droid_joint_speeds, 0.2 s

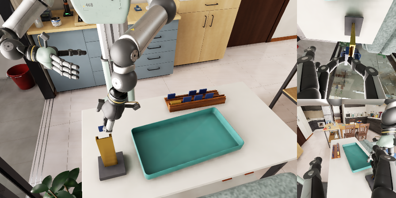R joints 36 43 -27 109 -66 26 137, 487 -45 440, -5 97 -26, 100 6 2, 126, tips 0 -75 145, 23 74 147, 0 74 147, -23 74 147. L joints 88 13 -96 45 -71 22 -43, 693 70 293, 0 -38 -92, 98 20 -8, 1, tips 0 10 144, 23 -82 144, 0 -9 145, -23 -78 145. Torso joints 930. Camera 1131 227 843, -73 1 -69, 1 100 0

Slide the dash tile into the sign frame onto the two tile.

[-0.03, 0.00, -0.02, -0.02, 0.01, -0.01, -0.05, 0.00, 0.000, 0.000, 0.000, 0.000, 0.000, 0.000, 0.000, 0.000, 0.000, 0.000, 0.000, 0.000, -0.02, -0.53, -0.25, -0.94, -0.02, 0.35, -0.35, 1.00, 0.000, 0.000, 0.000, 0.000, 0.000, 0.000, 0.000, 0.000, 0.000, 0.000, 0.000, 0.000, 0.024]
